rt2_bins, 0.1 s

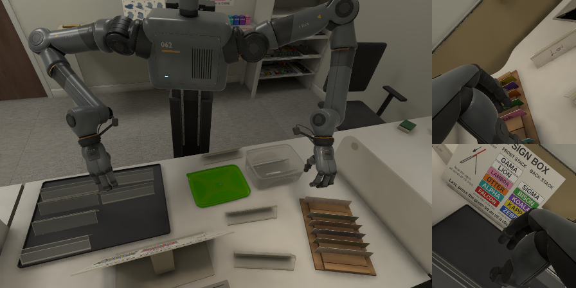R 390 -250 160, -5 8 -100, 93 36 -2, 40, tips 16 19 123, 26 75 125, 6 75 124, -13 40 66. L 393 459 177, 0 1 -100, -99 -10 0, 50, tips 18 6 123, 25 -60 124, 6 -60 124, -14 -60 120. Base. Camera 905 51 814, -73 7 -68, 3 100 7

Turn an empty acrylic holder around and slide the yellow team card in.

0 122 130 121 127 126 126 149 128 128 128 128 128 128 128 128 128 128 128 128 128 128 128 128 128 128 124 128 128 128 128 128 128 128 128 128 128 128 128 128 128 128
